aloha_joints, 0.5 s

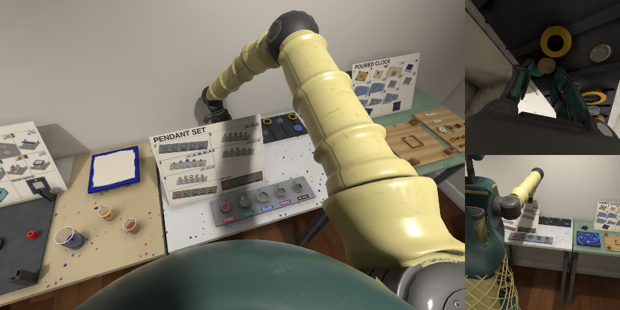R joints 102 10 25 69 -46 -63 -19, 827 -205 862, -28 -23 -93, 76 -65 -7, 41. Torso joints 794. Base. Head -16 51. Camera 124 -21 1637, 60 -17 -78, -28 -96 0
[1.780, 0.173, 0.433, 1.207, -0.801, -1.100, -0.325, 0.36, 0.794, 0.000, 0.000, 0.000, -0.282, 0.892]

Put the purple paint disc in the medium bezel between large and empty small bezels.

[1.776, 0.175, 0.430, 1.206, -0.801, -1.095, -0.326, 0.25, 0.794, 0.000, 0.000, 0.000, -0.282, 0.891]
